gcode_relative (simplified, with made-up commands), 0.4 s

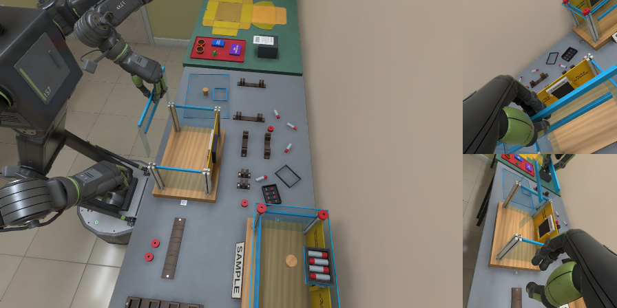R 393 -324 311, 3 8 -100, 42 90 9, 25, tips 15 27 124, 24 66 125, 6 67 125, -10 40 66, -21 39 60. L 428 -38 356, -1 1 -100, -100 0 1, 0, tips 14 -40 124, 23 -52 125, 5 -53 125, -10 -43 56, -22 -42 51. Base. Camera 701 -570 892, -3 55 -83, 100 9 3

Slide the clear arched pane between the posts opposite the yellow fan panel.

T1 G91 G1 X0.0 Y0.0 Z0.0 A0.0 B0.0 C0.0 S24.7
T2 G91 G1 X-2.7 Y-4.5 Z-5.0 A0.0 B0.0 C0.0 S0.4
